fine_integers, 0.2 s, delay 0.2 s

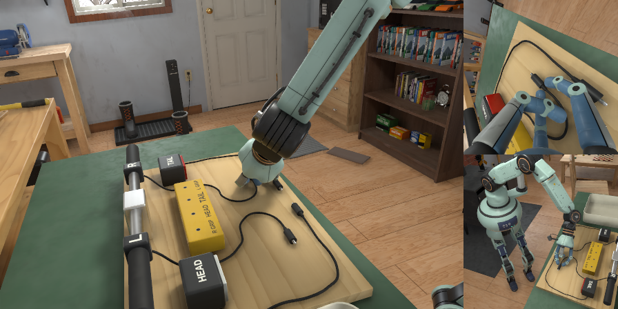R 590 85 37, 40 -58 -71, -39 59 -71, 25, tips 0 29 102, 14 8 147, -14 8 147. Base. Camera 383 753 440, 32 -84 -45, -95 -31 -8
59032,8470,3683,-7887,25914,-10665,2491,0,2894,10248,1421,771,14724,-1427,779,14739,0,0,0

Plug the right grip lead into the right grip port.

59121,8423,3379,-7901,25940,-10664,2595,0,2832,10214,1144,804,14499,-1171,798,14498,-2,13,-1
